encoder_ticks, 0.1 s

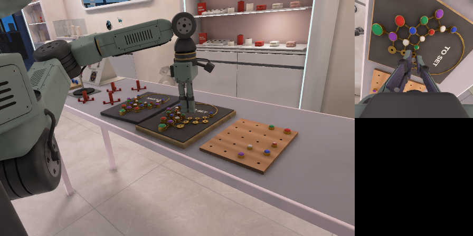R joints -36 106 78 100 72 98 21, 695 -139 69, 0 0 -100, 100 3 0, 10. Torso joints 577. Base. Camera 23 -373 346, 85 35 -40, 35 -93 -9
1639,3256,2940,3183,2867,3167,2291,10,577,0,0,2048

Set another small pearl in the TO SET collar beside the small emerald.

1640,3255,2942,3184,2869,3166,2290,0,577,0,0,2048
